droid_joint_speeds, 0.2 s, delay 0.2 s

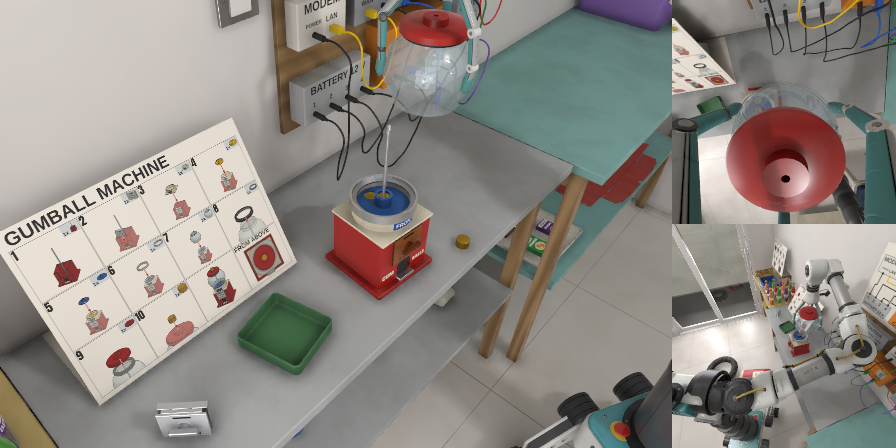R joints 117 69 -93 86 -83 111 31, 489 -419 377, 1 0 -100, -98 21 -1, 142, tips 0 -75 199, 67 40 200, -68 40 199. Torso joints 377. Base. Camera 910 318 802, -25 -69 -68, -94 34 0

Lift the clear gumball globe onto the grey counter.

[-0.13, 0.57, 0.01, 0.49, -0.11, -0.10, -0.09, 0.27, 0.000, 0.000, 0.000, 0.000, 0.000, 0.000, 0.000, 0.000, 0.000, 0.000, 0.000, 0.000, 0.00]
